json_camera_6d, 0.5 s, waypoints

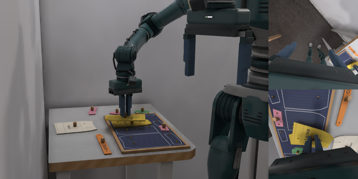R -32 83 1310, -1 98 22, -86 10 -49, 12. L 153 -30 698, 0 98 21, -67 -16 73, 110. Base. Camera 423, 0 -98 -21
{"right": {"position": [-0.032, 0.083, 1.310], "rotation": [0.503, 0.192, -0.843, -0.864, 0.099, -0.493], "gripper": 0.012}, "left": {"position": [0.153, -0.030, 0.698], "rotation": [-0.744, 0.138, -0.654, -0.669, -0.158, 0.727], "gripper": 0.110}, "base": [0.000, 0.000, 0.000]}

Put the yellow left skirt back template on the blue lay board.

{"right": {"position": [0.009, 0.109, 1.276], "rotation": [0.678, 0.159, -0.718, -0.735, 0.132, -0.665], "gripper": 0.000}, "left": {"position": [0.153, -0.031, 0.698], "rotation": [-0.744, 0.138, -0.654, -0.668, -0.159, 0.727], "gripper": 0.110}, "base": [0.000, 0.000, 0.000]}
